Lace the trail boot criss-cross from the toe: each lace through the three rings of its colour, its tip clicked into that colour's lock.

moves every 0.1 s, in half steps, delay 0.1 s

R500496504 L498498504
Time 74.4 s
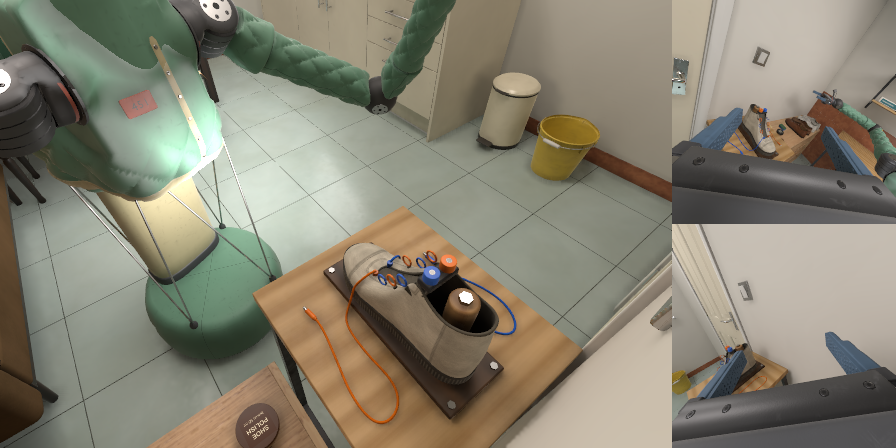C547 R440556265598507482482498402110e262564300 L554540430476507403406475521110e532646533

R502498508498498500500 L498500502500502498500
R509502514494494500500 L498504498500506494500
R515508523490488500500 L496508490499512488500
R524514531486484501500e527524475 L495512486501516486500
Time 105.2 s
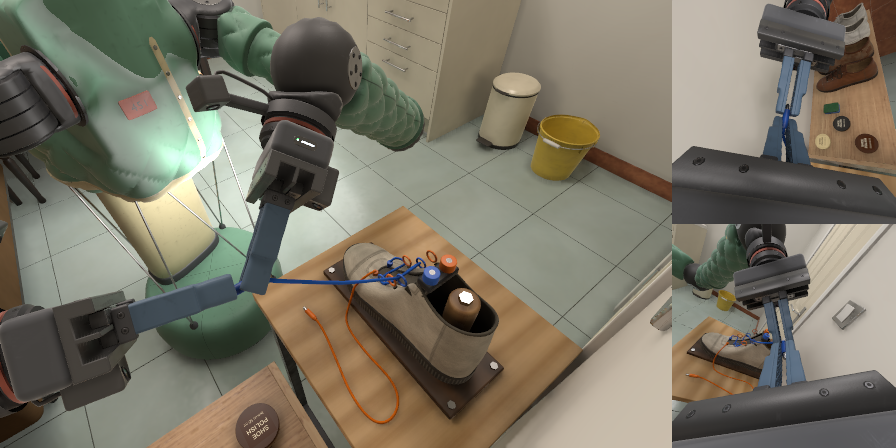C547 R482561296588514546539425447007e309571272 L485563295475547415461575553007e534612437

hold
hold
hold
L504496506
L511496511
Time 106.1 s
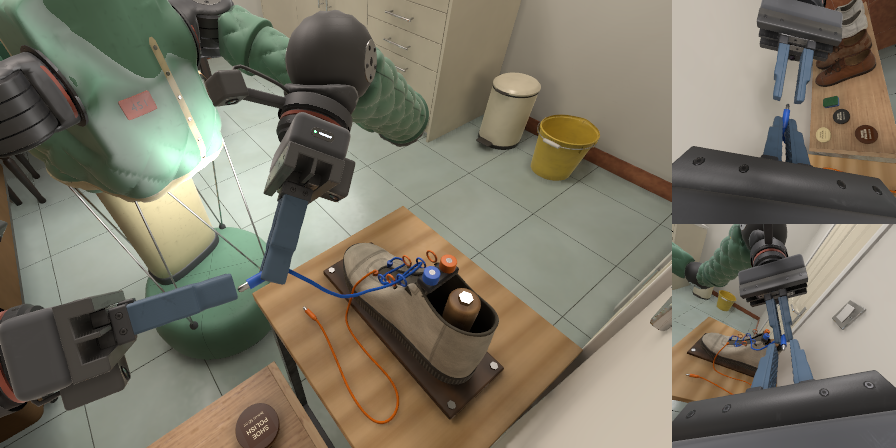C547 R482561296588514546539425447018e309571272 L490564299476550416466576555006e536610440

L539506528508512468500
L543508528510512465500
L543508528510512463500
L543508526510512463500
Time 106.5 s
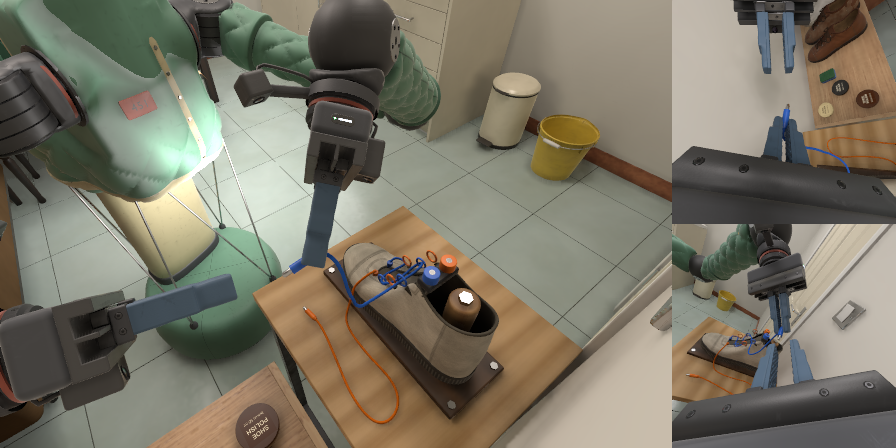C547 R482561296588514546539425447018e308571272 L499566304482559422489578562006e540604446

L543508524510514465500
L543510524512514465500
L543510524510512463500
L543510524510512463500
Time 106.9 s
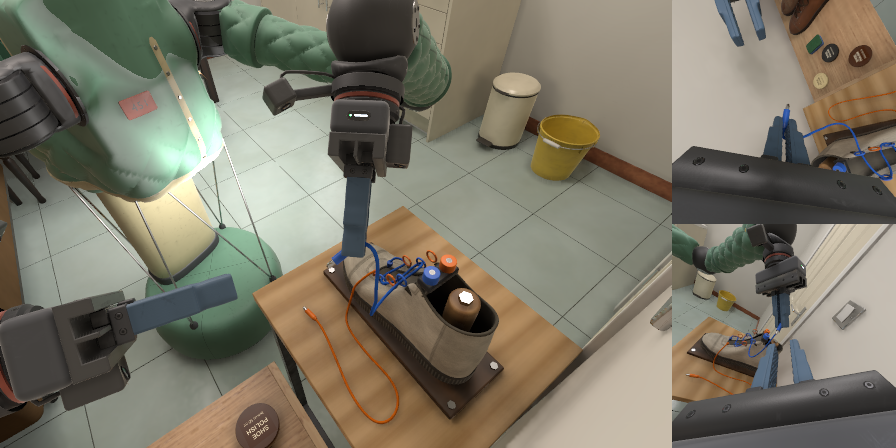C547 R482561296588514546539425447018e308571272 L508568309491569428515572567006e544595452

L545510524510512463500
L545514524510514465500
L543516522510514463500
L543520522510514463500e507484516
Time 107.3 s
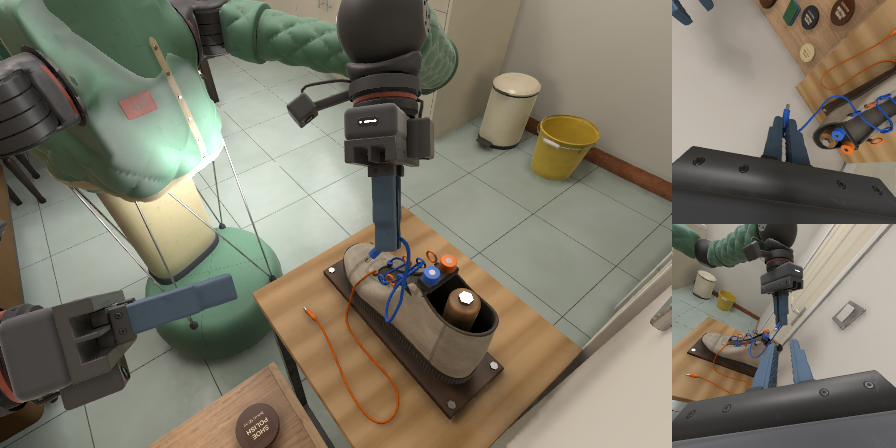C547 R482561296588514546539425447018e308571272 L518572313503575433538561570006e547588457

L539522522510512463500e505492512
L539524522510512463500e505492514
L535524520510512463500e505488514
L529524519510514465500e505484512
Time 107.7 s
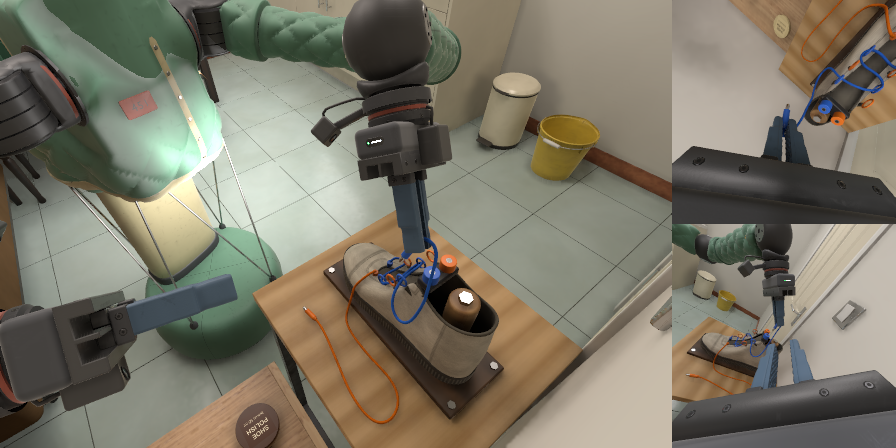C547 R482561296588514546539425447018e308571272 L526577317517577438558543569006e549584461

Re512498497 L525526517510514465500
L523522513510512463500
L517518511510512463500
L512516509510512465500
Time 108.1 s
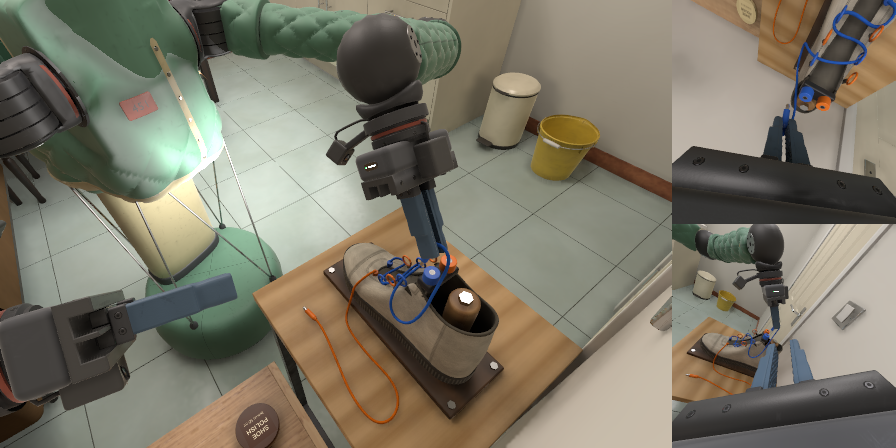C547 R482561296588514546539425447018e308570272 L531582319531575442573521565006e550580465

L510512509509512470500
L508510508507510476500
L504506506503506486500
L502502504502502492500
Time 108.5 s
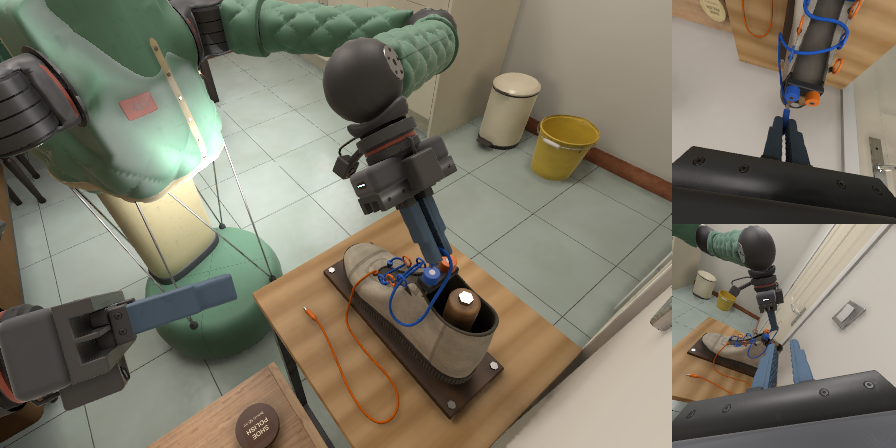C547 R482561296588514546539425447018e308570272 L533586320541571443580502560006e551577467

hold
hold
hold
L502500504
L504506506
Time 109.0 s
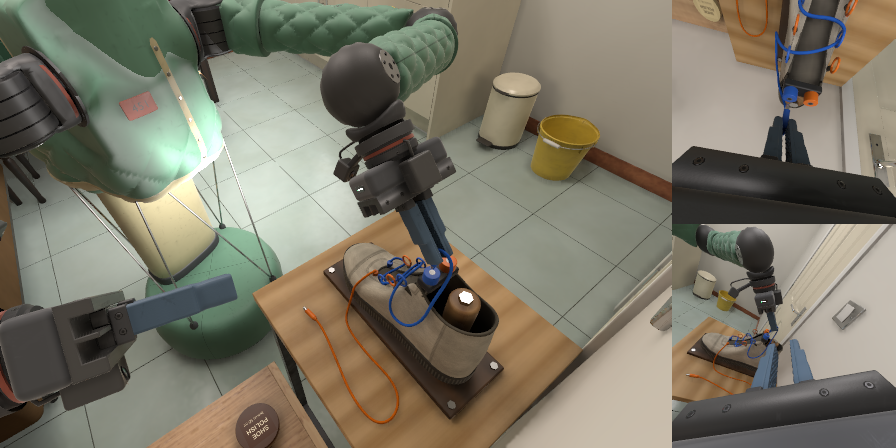C547 R482561296588514546539425447018e308570272 L533586320542571443580500560006e551576467

L504510504
L502510504
L500510502
L498510502
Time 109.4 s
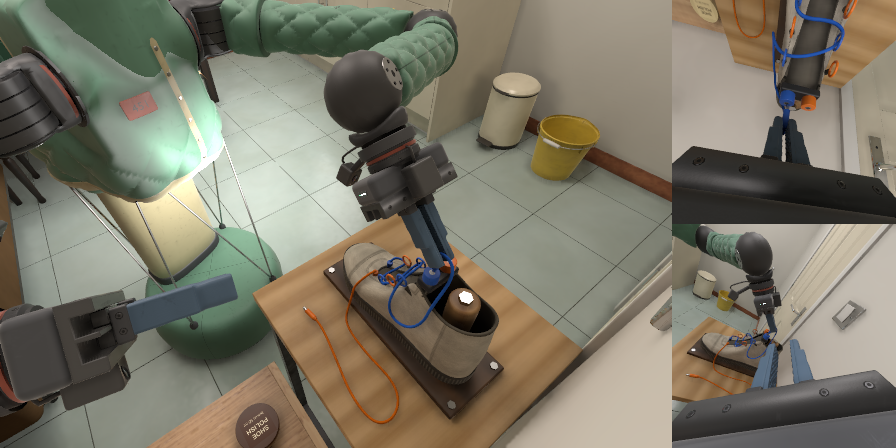C547 R482561296588514546539425447018e308570272 L534588321542571443580500560006e551577468

L498516502
L500520502
L502520504
L502522504
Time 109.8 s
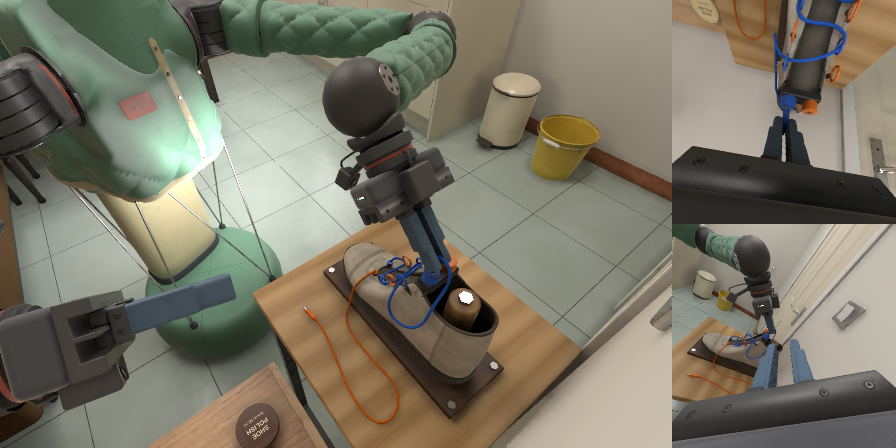C547 R482561296588514546539425447018e308570272 L534590320542570443580500559006e551579468

L502520504
L502520504
hold
hold
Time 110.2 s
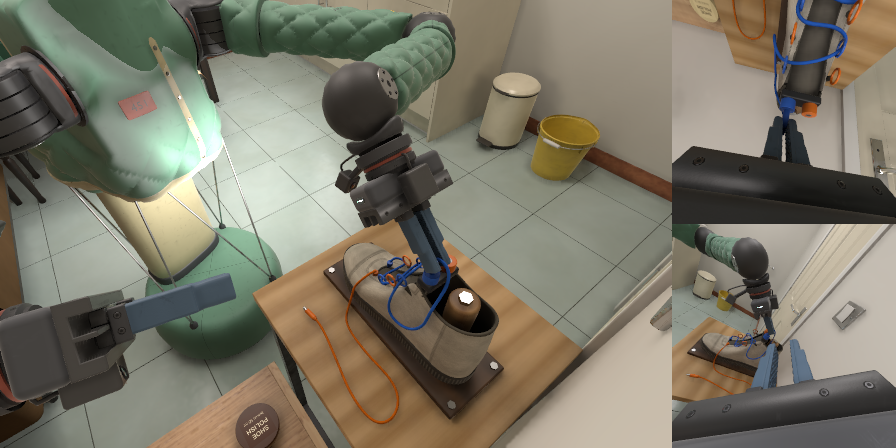C547 R482561296588514546539425447018e309570272 L534591321543569442580500559006e551579469

L502510504
L502502504
L502498504
L502494504
hold
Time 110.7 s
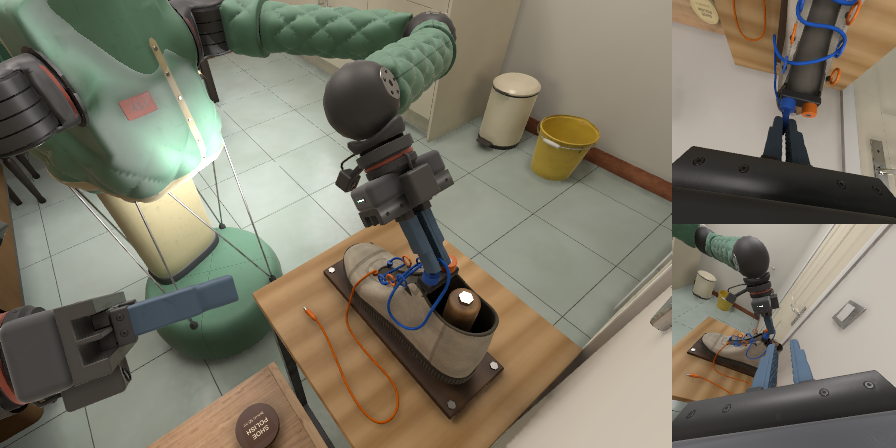C547 R482562296588514546539425447018e309570272 L534591320542570443580500559006e551579469

hold
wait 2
L502494504500500498512
hold
hold
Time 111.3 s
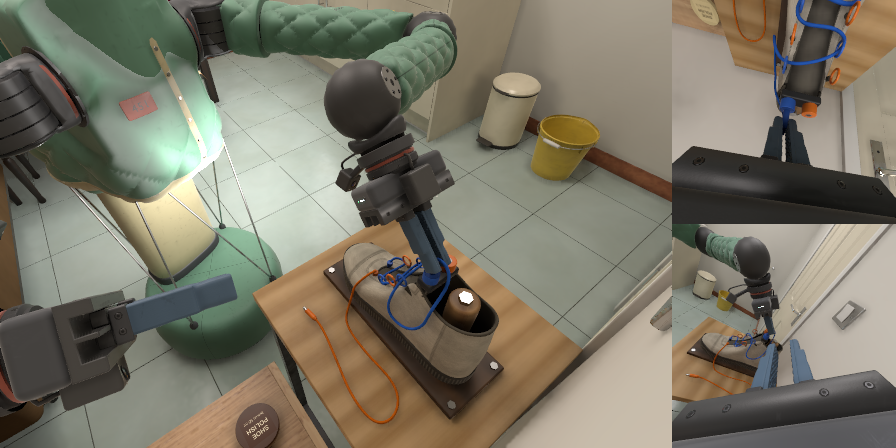C547 R482561296588514546539425447018e308570272 L534591320542571443581500559006e551579468

hold
hold
R500500506496498502500 L496496504
R500506510490494506500 L496492506
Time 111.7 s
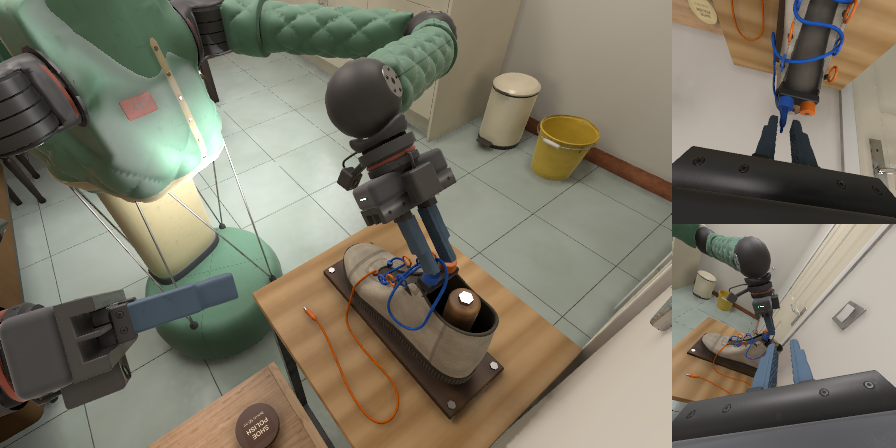C547 R482561296588514546539425447018e308570272 L534590321542571443580500559018e551578469

R503514518483488511500 L493486512498498506500
R505522526477484515500 L489484519499498512500
R508530532473482519500 L485482527499496522500
R508538538471482521500 L484482533499496530500
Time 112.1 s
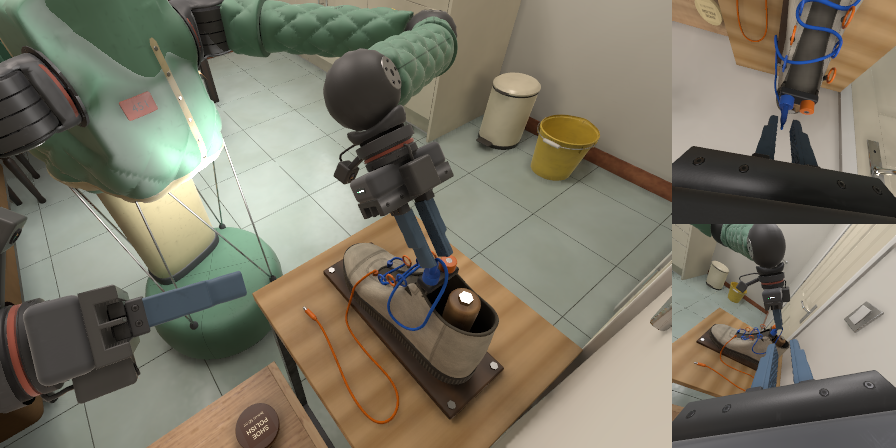C547 R483565298583524550548423458018e312568271 L533588322540572443580503560018e551578470

R508542540471482519500 L486486541500494536500
R508544540471482519500 L488492543500494538500
R510546538471480519500 L490498545498494540500e503544526
R510544538471480521500 L494506544498494540500
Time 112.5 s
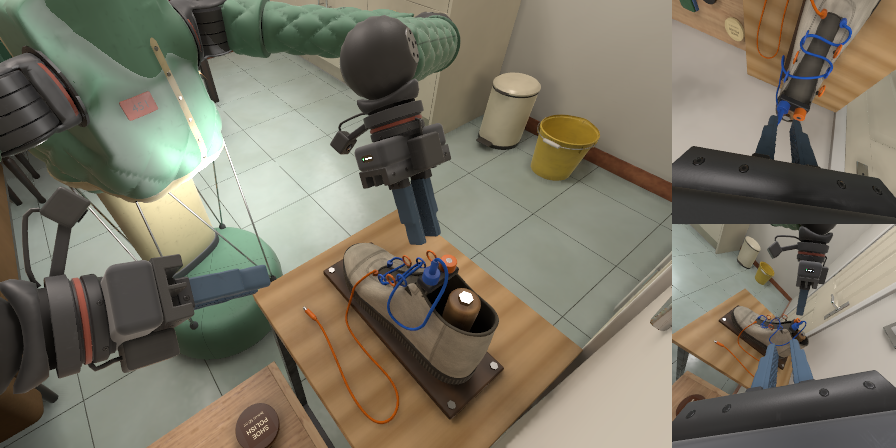C547 R484574306572546553563424481018e320564269 L530586330524579444575521563018e552581475

R508544536471480521500 L500510542500494540500
R506544536469480520500 L500512540500494540500
R506546534469482520500 L502514540498494540500
R506544534471482519500e568472495 L502516538498496540500
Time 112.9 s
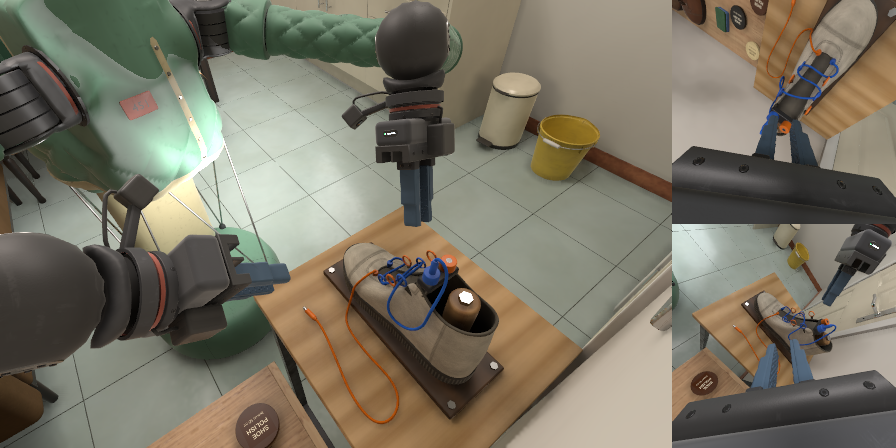C547 R486584313556566550574433506018e331560268 L529588338503583444562542566018e553590482

R508542532471482519500e570468497 L504518536500496538500
R506546532471480521510e576468498 L506518534500494540500
R505546530471480521500 L506520534500494540500
R505544528471480519500 L506520534498494540500
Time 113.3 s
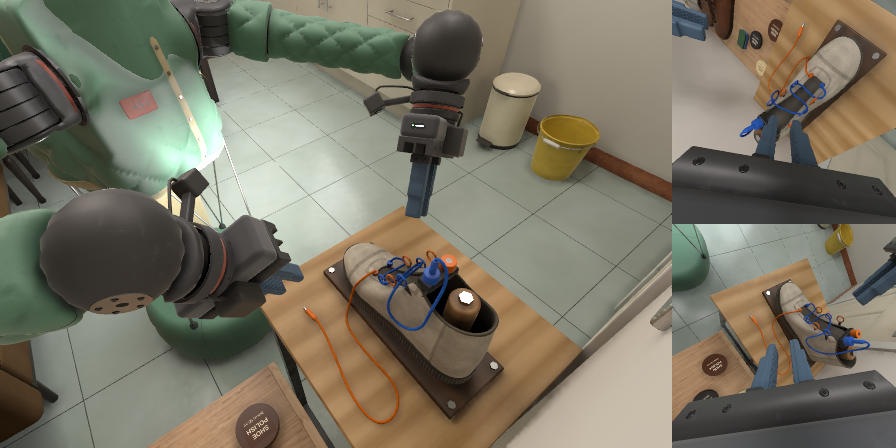C547 R488594319539582541580447529018e343553267 L530592345482580443546558568018e553599490

R505546526471482519500 L505520530498494538500
R503546526471482519500 L505522530500494538500
R503546524471482519500e583472510 L505524526500494538500
R503546522471480519500 L505526524498494540500
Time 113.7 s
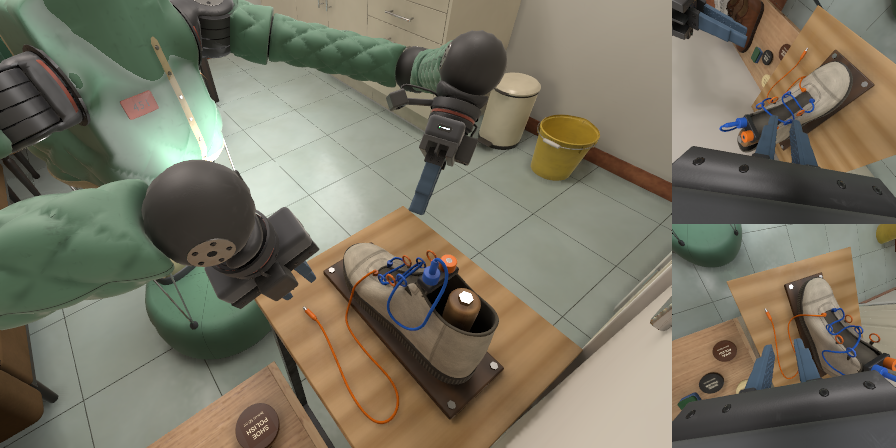C547 R489604324522594527581467549028e357548268 L532597351463572441525568569018e551609498

R505546520469480520500 L505530520498494540500
R505546520471482519500 L505530516498494540500
R503548518477486517500 L500532508500494540500
R503548516483488513500e569494515 L498532500500494538500
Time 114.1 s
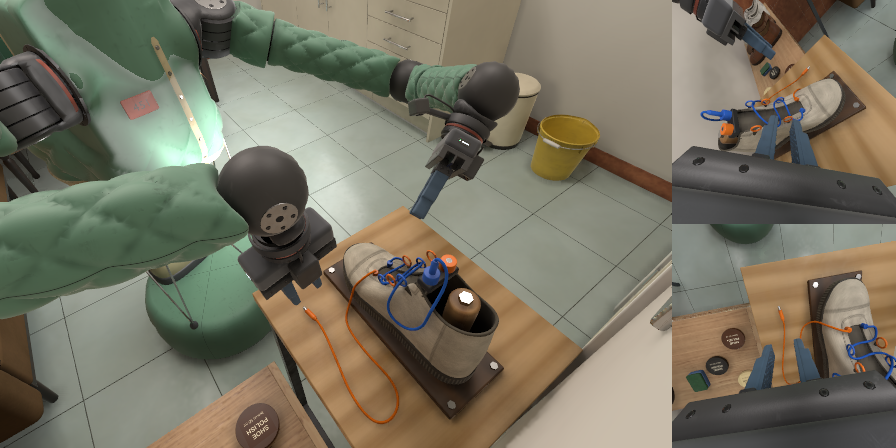C547 R490614328506599509576490564028e372543271 L533604355447559439501573569018e548621503

R503548514488492507500 L496530492498494538500
R505544516 L495528486498494540500
R503542512498500500500 L493520482498494540500
R500538508 L493516480500494538500
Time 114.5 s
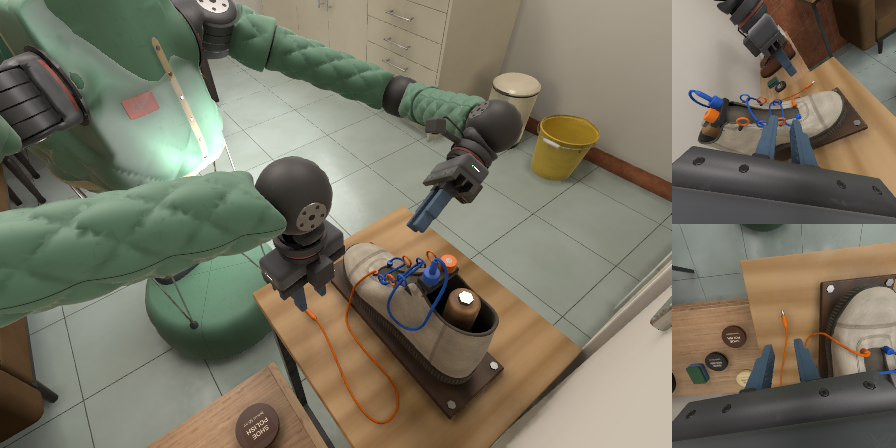C547 R491624330500600500572500569028e381542272 L533610353436541436478570567018e543632504

R500530506 L493510484500494536500
R500522504 L495506488500496536500
R500514504 L496502492497496528500
R498508502 L496498496499498518500
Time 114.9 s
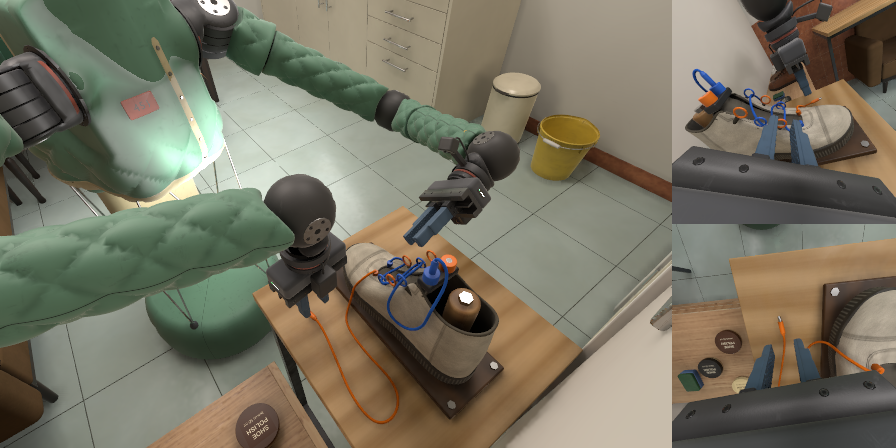C547 R491631332500600500572500569028e384546272 L532613350429523433458562566018e539642502

R498502502 L498496500498498508500
hold
hold
hold
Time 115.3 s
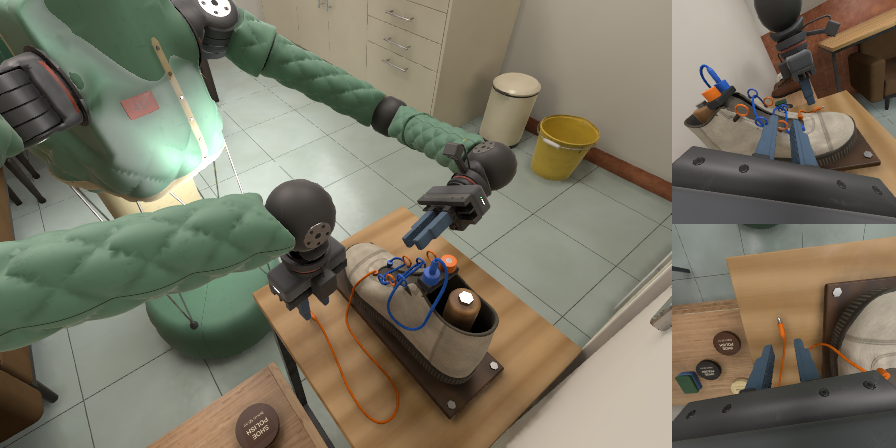C547 R491633332500600500572500569028e384546272 L531614349429517432452559565018e537645501

hold
hold
R498498500
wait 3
R498510502
R498522502e516512501
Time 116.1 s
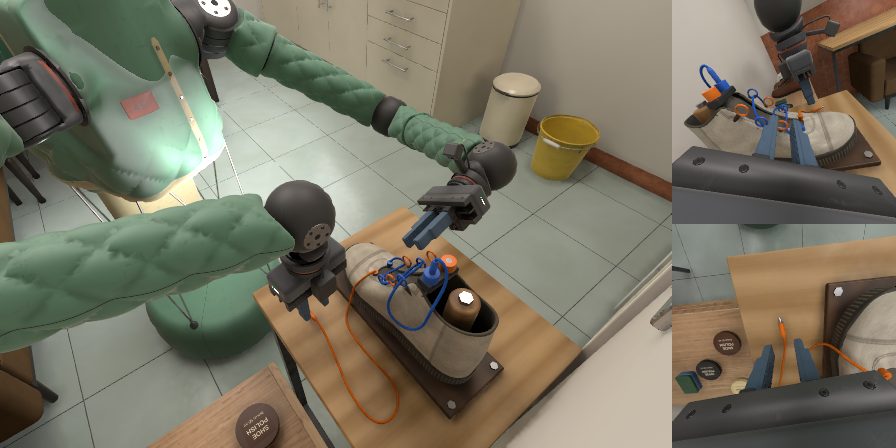C547 R491633331500600500572500569028e384546272 L531614349429517432452559565018e537645501

R496534502e518516501
R498532502e516518499
R498532502e516522499
R498524500
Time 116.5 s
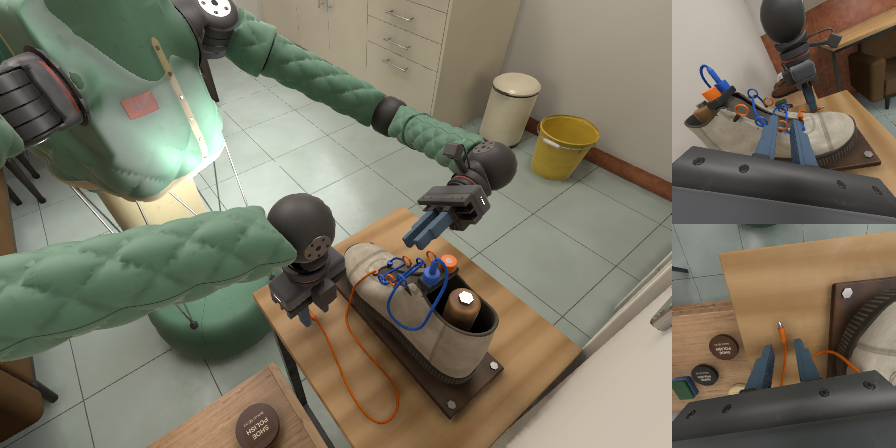C547 R491639331500600500572500569028e385548272 L532614349429517432452559565018e537645501

R498516502
R500508502
R500502502
R500500500500500500472
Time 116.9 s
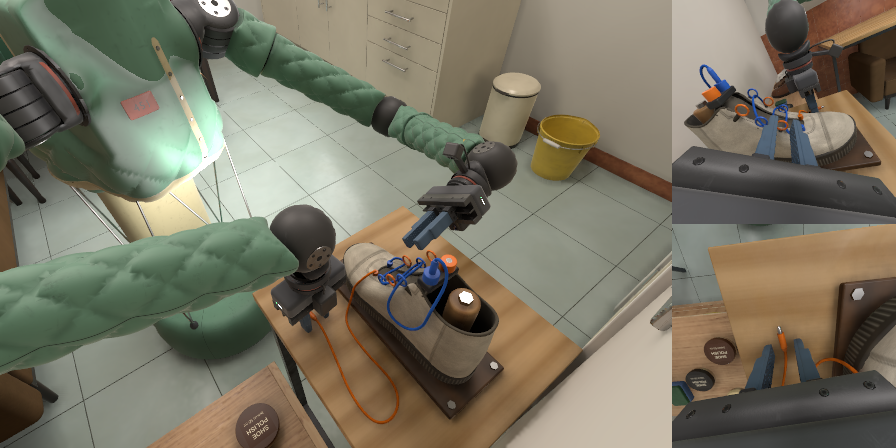C547 R491643331500600500572500569028e386550272 L531614349429517432452559565018e537645501

hold
hold
R498500502500500500500
hold
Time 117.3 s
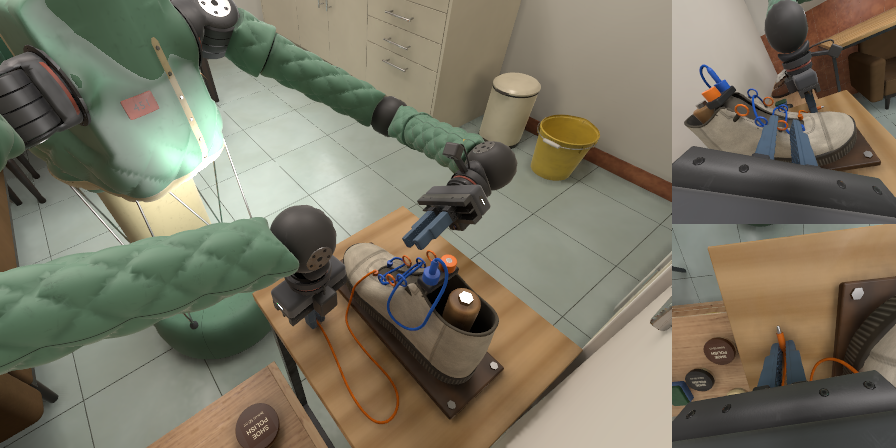C547 R491643331500600500572500569007e386551272 L532614349429517432452559565018e537645501

hold
R498496502500502500500
R498490502500504498500
R500480504500512494500
R502468506500520492500
R504456508497528488500
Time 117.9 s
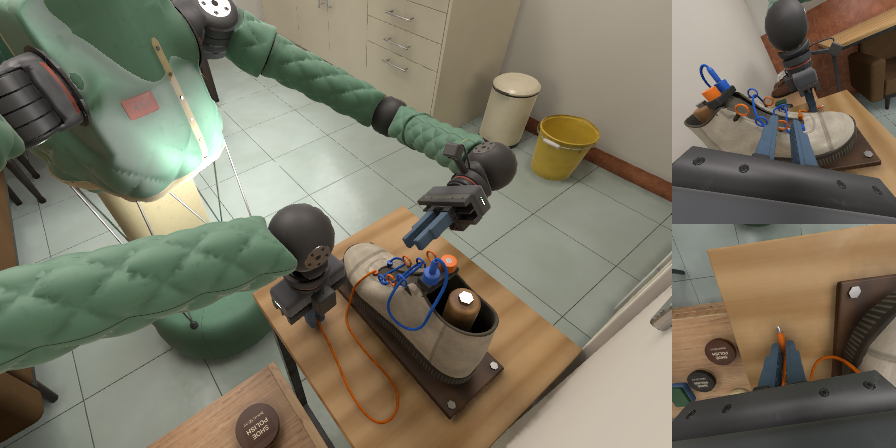C547 R491642331502600500575499566007e385550271 L532614349429517432452559565018e537645501

R504450510497534484500
R505446512499538484500e490478502
R505444514499538484500
R507446516499536484500
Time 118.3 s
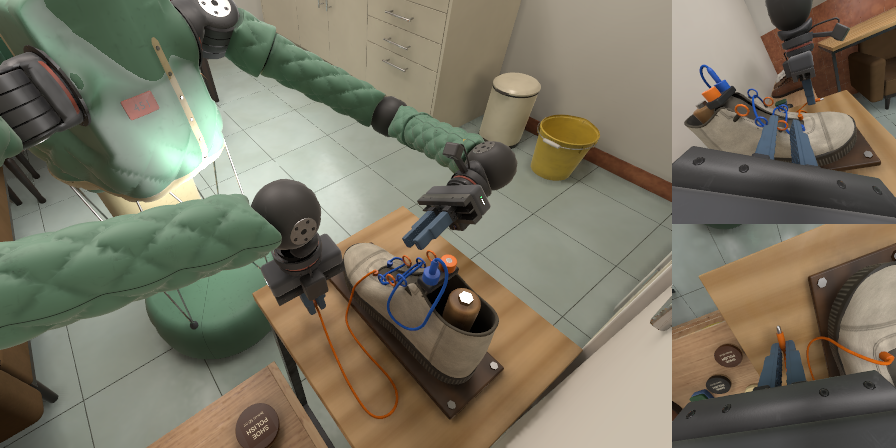C547 R492633333511599498587491548007e381546271 L531614349429517432452559565018e537645501

R507448520499538484500
R507452526499538484500
R512456533497538484500
R520466537497536484500e537478514
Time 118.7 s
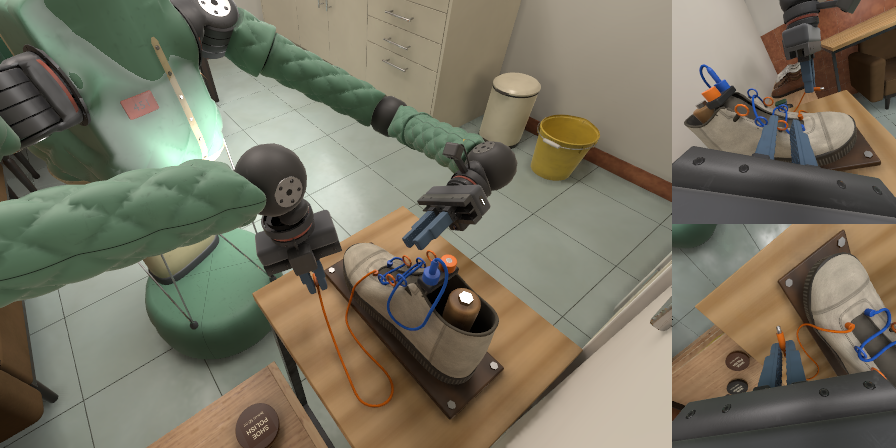C547 R494623337521598493595481523007e380541272 L531614349429517432452559565018e537645501

R528474537497536484500e547476518
R536482534499536484500
R543484528499538482500
R547488522499538482500 L498498500
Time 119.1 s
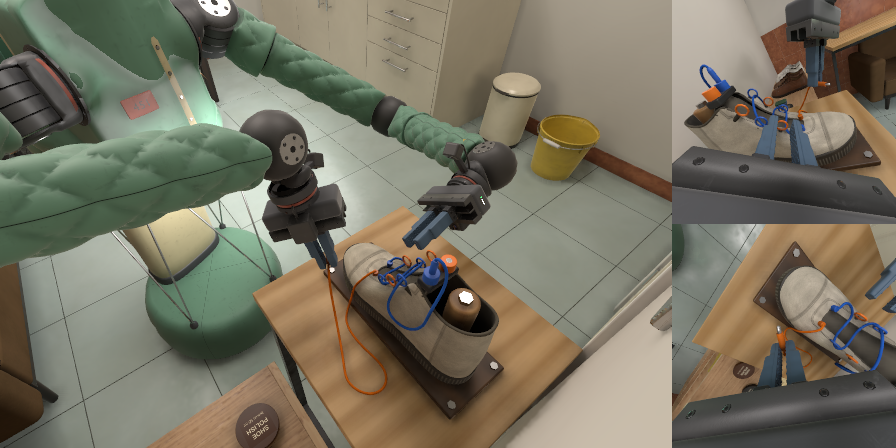C547 R499617344529595485596471498007e387536276 L532614349429517432452559565018e537645501

R549490518497536484500 L498500498
R551492510497536484500 L498502496
R550490502497538484500 L498504496
R546490492499538482500e549500520 L498504494
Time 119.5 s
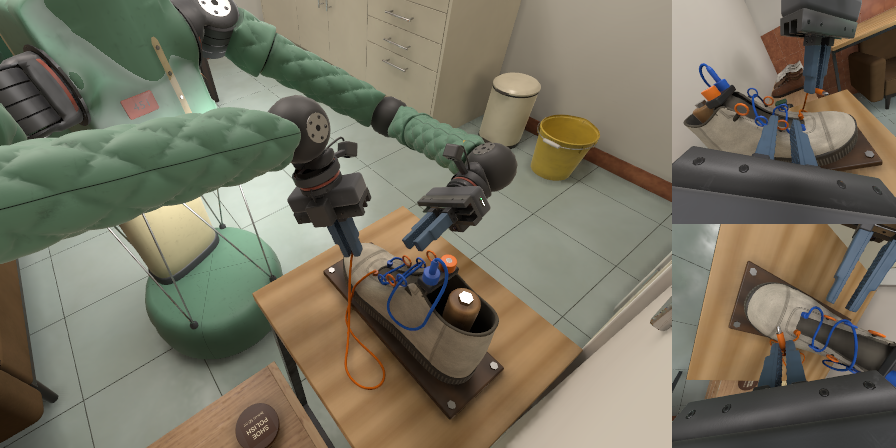C547 R509616347534591475588460474007e399534280 L532614349429517432452559565018e537645500

R537492480499536482500 L498504494
R527494473497536482500 L496502492
R521498471497536484500 L494502492
R517502475497538484500 L492500494
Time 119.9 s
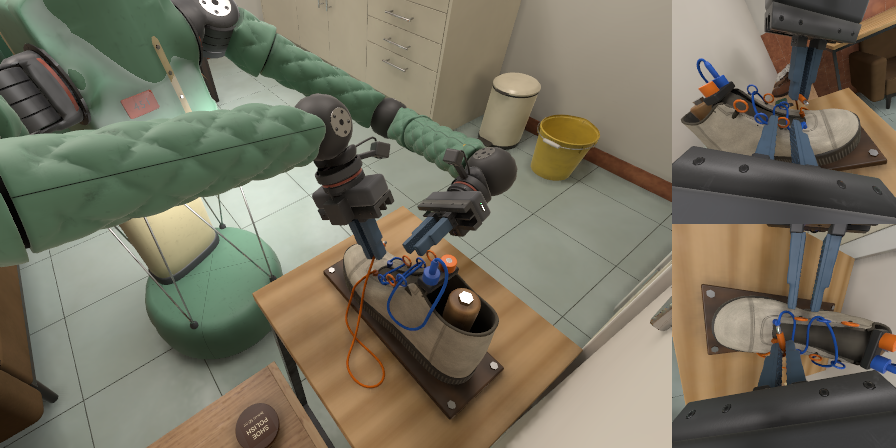C547 R518615344537586465573450453007e405533283 L532616347429517432452559565018e536646499

R513506479499536484500 L494500496
R507506486499528486500
R504506490500520490500e522510509
R502506494498512496500 L496496500
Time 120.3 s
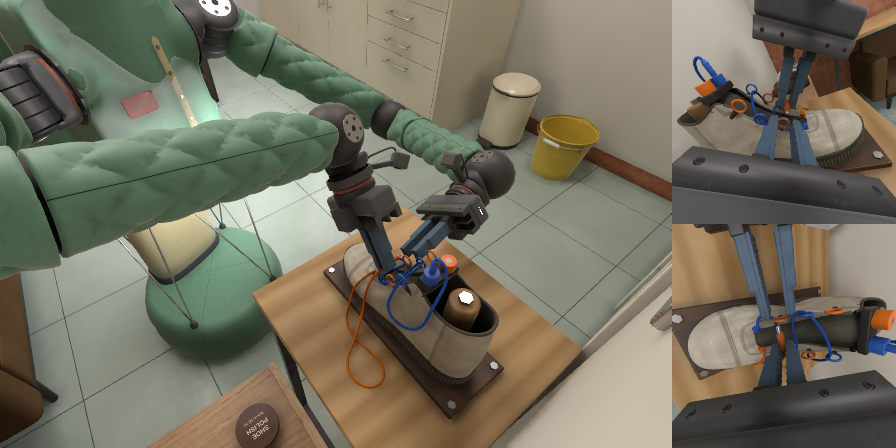C547 R521616339536582456553443438007e409536284 L531616346429517432452559565018e536646499

hold
R500500500500502500500
R498498500
hold
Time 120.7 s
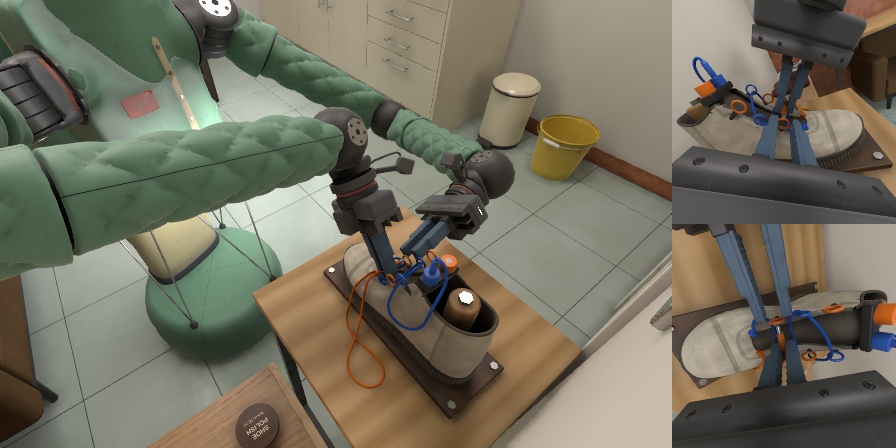C547 R522617338535581453549441435007e411535285 L530616346429517432452559565018e536646499

hold
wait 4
R502500500500500498500 L496498496
R506504502502498498500 L494502492502500500500
R512504505
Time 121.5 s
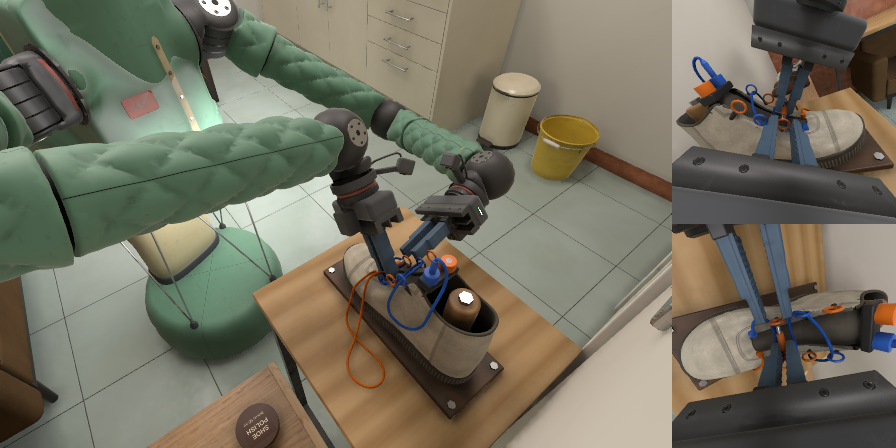C547 R522618338536581453548441435007e411535285 L530616345429517432452559565018e536646498

R517502511
R519498515 L498496500
R517496515
R513496511
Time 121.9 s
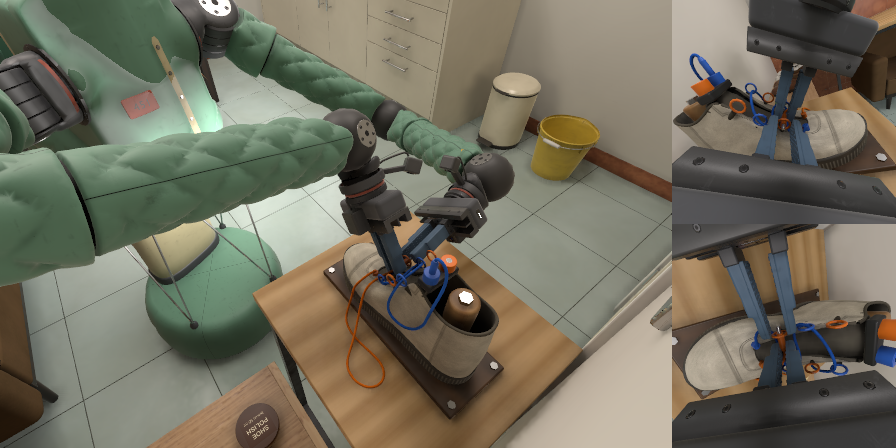C547 R526619340536581454549442435007e414537286 L530617345429517432452558565018e536646498

R506498506
L498498500
R498496500
L498498500500500500482
hold
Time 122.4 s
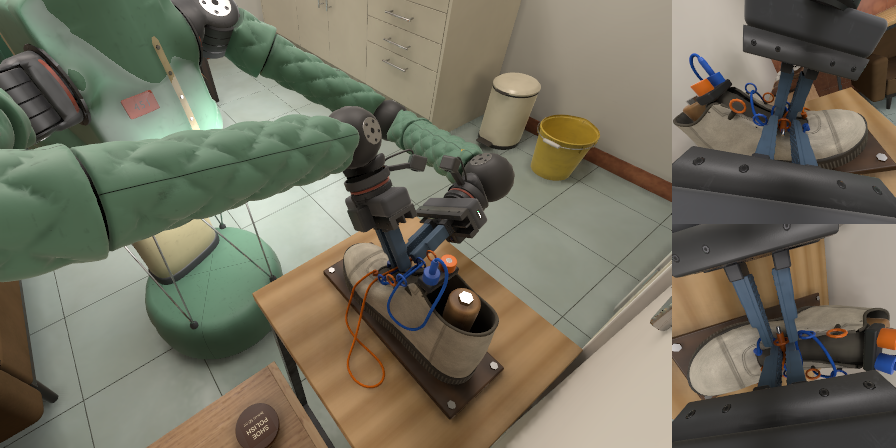C547 R527619341536581454549442435007e416537287 L530617345429517432452558565018e536646498

hold
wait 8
R496498500
hold
hold
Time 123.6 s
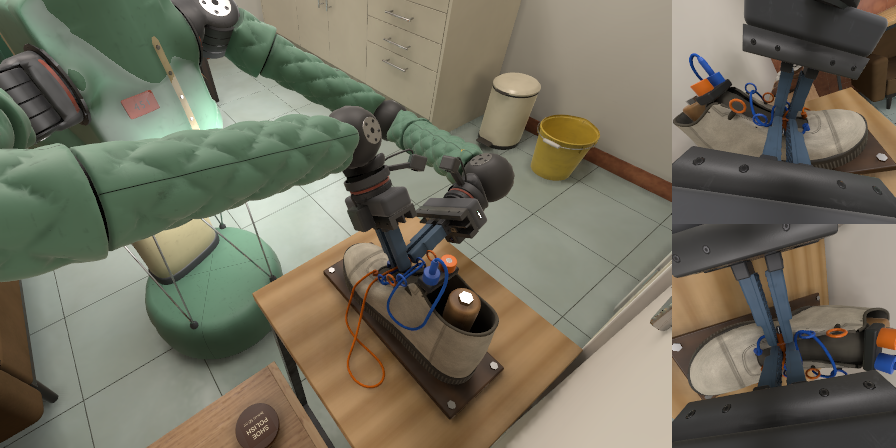C547 R527619341536581454549442435007e416537287 L530617345429517432452558565007e536646498

hold
R498496500500500500511
hold
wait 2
R492490502500498496500 L504496506
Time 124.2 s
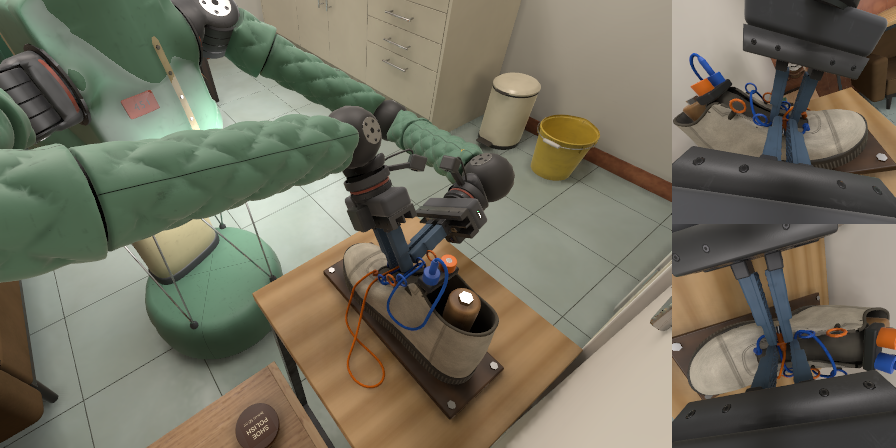C547 R527619341536581454549442435018e416537287 L530617345429517432452558565007e536646498

R484478509504494492500 L517496515
R487472515509488486500 L523490525
R497476520513484481500 L519484527
R515486523515482479500 L509478524
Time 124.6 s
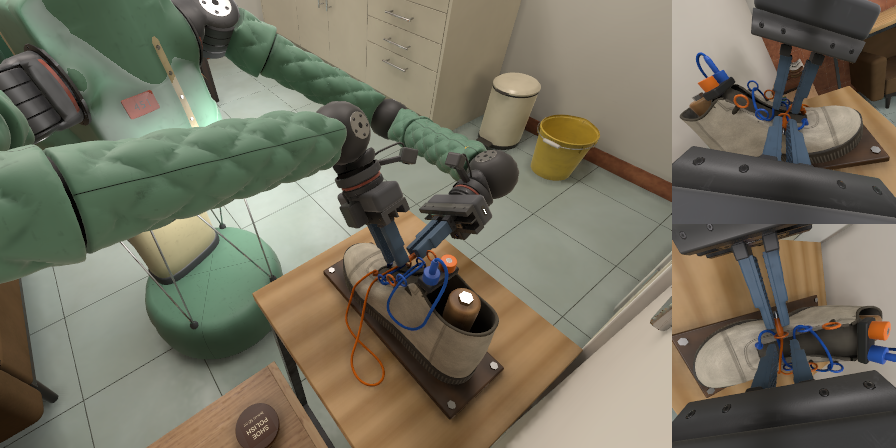C547 R525615343542580458548441435018e411537285 L533616348429517432452558565007e536646500

R531496528517480479500e489536485 L503478522
R535500524515482479500 L501482516
R523502517511486483500 L498488510
R510500507507490488500
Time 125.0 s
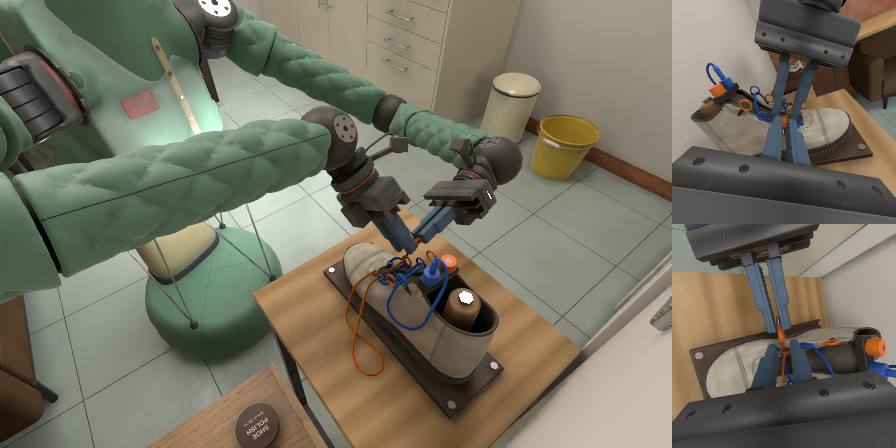C547 R531614348558577473548441435018e407542281 L535613352429517432452558565007e537644503

hold
R498496500502498498500
hold
R498498502500500500481
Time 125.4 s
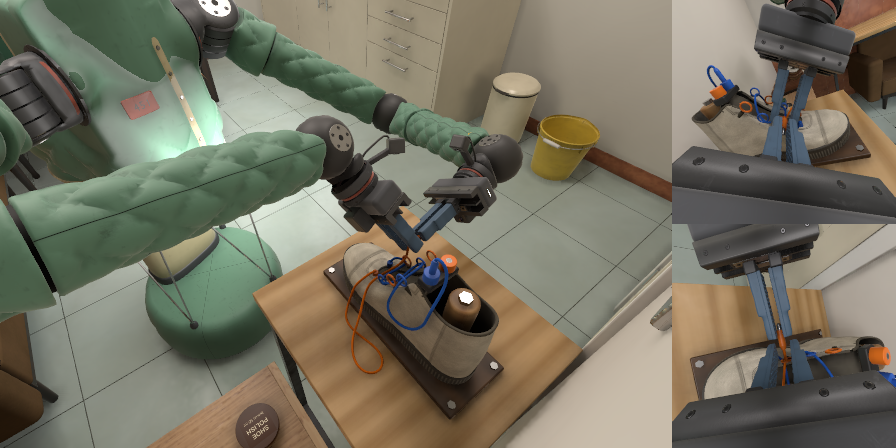C547 R532615349563575479548441435018e405545279 L534612352429517432452558565007e537644503

hold
hold
R498496500
hold
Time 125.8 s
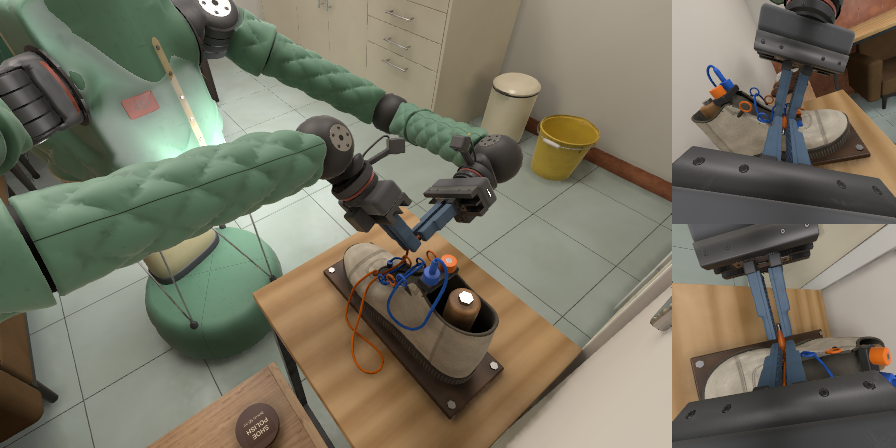C547 R532615349563575478548441435007e405545279 L535612352429517432452558566007e537644503

hold
L498498500500500500511
hold
hold
hold
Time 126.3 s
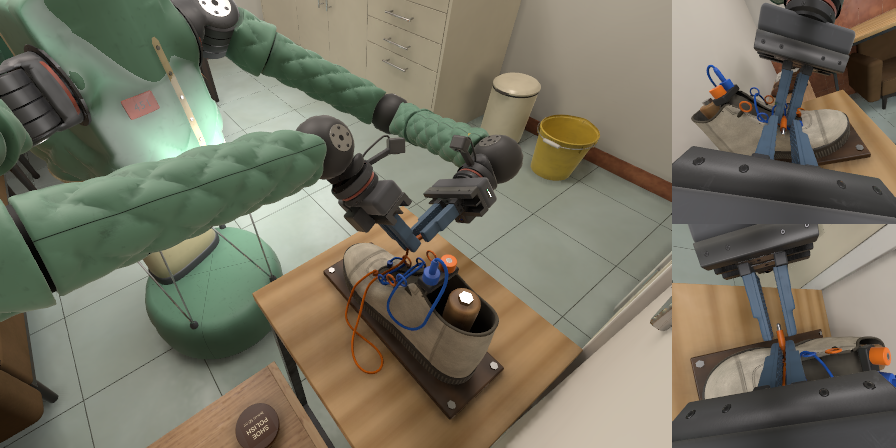C547 R532615349563575479548441435007e405545279 L535613352429517432452558566018e537644503

R494496498
R488494495
R477490489 L496494502500498498500
R465486480498500498500 L490488504500496494500
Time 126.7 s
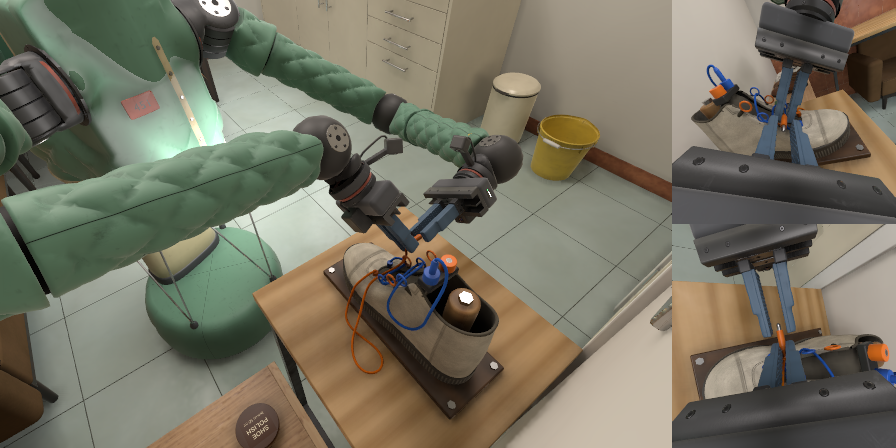C547 R531614348563575479548441435007e404545279 L535613352429517432452558566018e537644503

R454484468496500496500e453500482 L480480501499492488500
R450484460492500494500 L467474490499488482500
R450486454490500493500 L461472476499486478500
R452490452488500493500 L458476460499484476500
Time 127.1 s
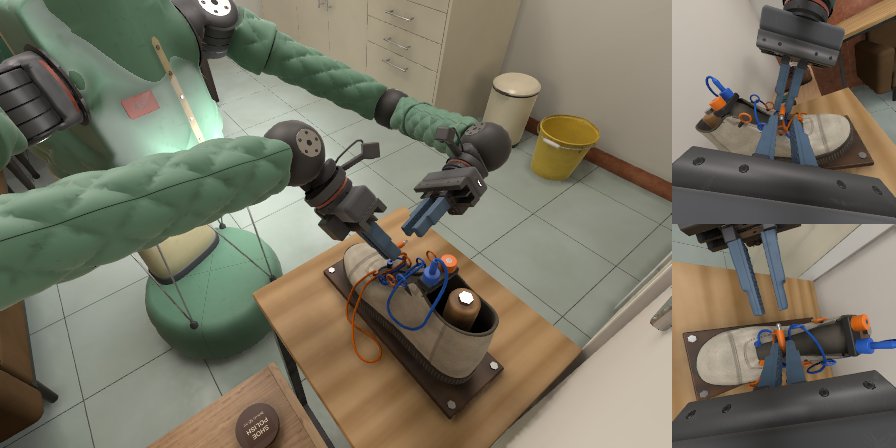C547 R522612341565572476546437438007e394544275 L530609351435523428453563562018e539641506

R456492452488500493500e445512483 L463482450499482476500
R458492454488500493500e445508485 L467490446499482476500
R466496458490500493500 L476500451499486480500
R480502461492502494500 L488512459499490486500
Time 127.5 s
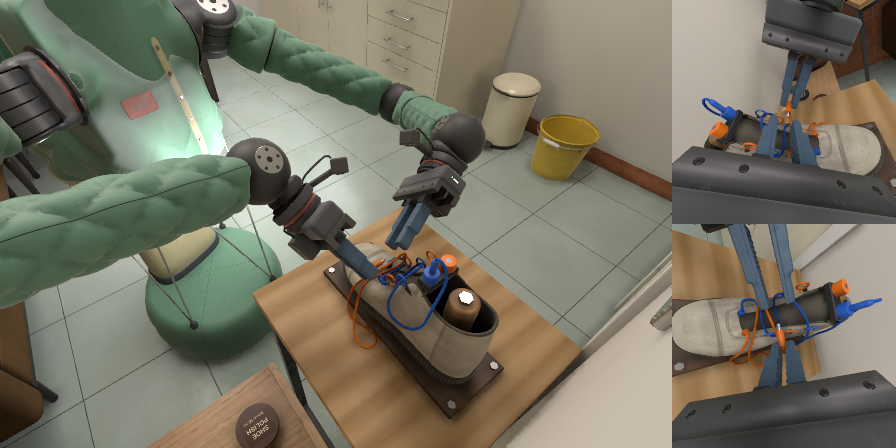C547 R513611331569566470543429444007e381546271 L523606341449533420457571556018e542635502

R496508468 L496518466500494492500
R509508478 L499516476
R511506485 L499512484
R508502494 L502506492
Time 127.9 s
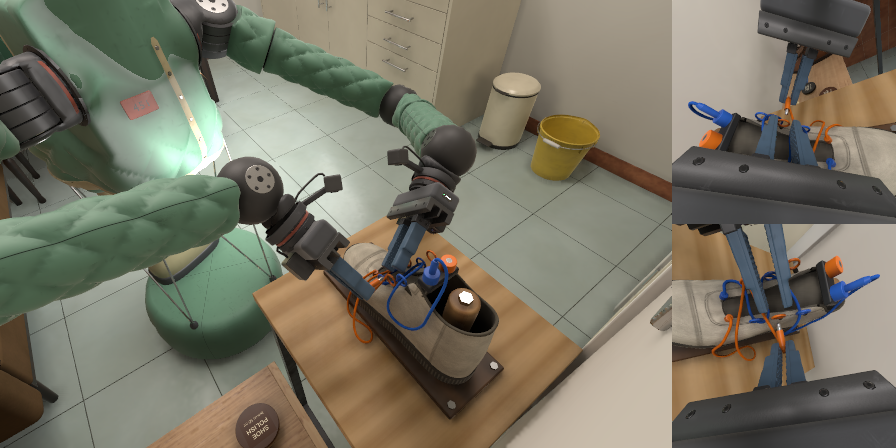C547 R513613325570564468541427445007e375549270 L522610334453535419459573555018e542634497

R504500498 L500502496
L498498500
hold
hold
